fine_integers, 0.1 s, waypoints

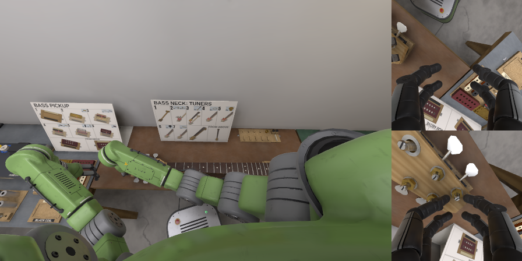R 425 233 74, 19 10 -98, -51 86 -1, 22, tips 18 -19 147, 18 19 147, -18 16 146, -18 -16 146. L 386 412 134, 0 0 -100, -39 92 0, 55, tips 19 36 147, 18 -36 147, -18 -36 147, -18 35 147. Base. Head -16 57. Camera 100 -17 791, 52 -15 -84, -28 -96 0
42494,23283,7442,-7770,28282,747,2227,1841,-1897,14659,1842,1930,14657,-1842,1644,14601,-1842,-1646,14592,38554,41151,13437,6259,-30766,74,5533,1852,3570,14699,1842,-3563,14675,-1842,-3584,14681,-1842,3531,14689,0,0,0,-2794,9951

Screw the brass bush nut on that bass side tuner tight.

42357,23531,6442,-8819,28020,931,2206,1842,-1888,14664,1842,1918,14667,-1842,1882,14676,-1842,-1903,14591,38586,41158,13401,6259,-30767,56,5515,1852,3570,14703,1842,-3524,14632,-1842,-3480,14591,-1842,3501,14599,35,1,-7,-2792,9949
